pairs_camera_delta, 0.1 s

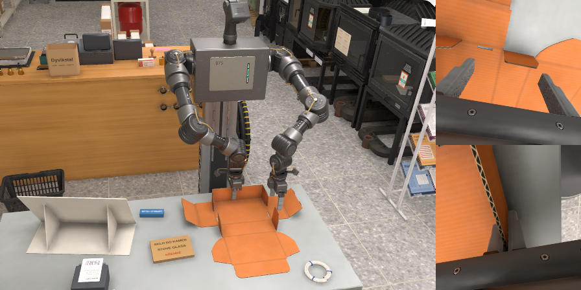R 76 250 2123, -4 86 51, -19 -51 84, 3. L 260 248 1953, -3 87 49, 19 49 -85, 94. Base. Camera 2162, 4 -85 -52

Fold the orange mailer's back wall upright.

R: position x=+0 y=+8 z=+5 rotation rx=+0.5 ry=+0.1 rz=+0.1 grip=-2 | L: position x=+5 y=+40 z=-6 rotation rx=-0.1 ry=+0.0 rz=+0.0 | base forward=+0 left=+0 turn_left=+0.0
